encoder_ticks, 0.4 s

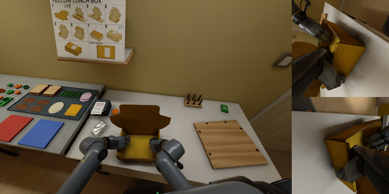R joints -31 13 -37 126 -9 -59 -76, 365 -134 834, 58 -39 -71, 8 90 -43, 6, tips 16 41 123, 25 66 123, 6 61 124, -14 57 120. L joints -15 30 -30 123 39 -54 -83, 410 99 832, 56 -4 -83, 17 98 7, 18, tips 17 -36 121, 26 -73 124, 6 -70 123, -15 -70 120. Torso joints 747. Base. Camera 129 -12 1503, 68 -10 -72, -15 -99 0
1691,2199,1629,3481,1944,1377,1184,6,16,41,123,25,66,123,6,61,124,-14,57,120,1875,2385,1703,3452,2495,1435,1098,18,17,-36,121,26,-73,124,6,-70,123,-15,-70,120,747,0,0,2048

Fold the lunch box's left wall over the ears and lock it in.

1678,2231,1669,3511,2079,1428,1173,0,15,67,110,26,56,120,6,54,121,-14,59,120,1876,2398,1721,3449,2570,1448,1075,0,20,-60,112,25,-61,121,6,-60,122,-14,-65,120,747,0,0,2048
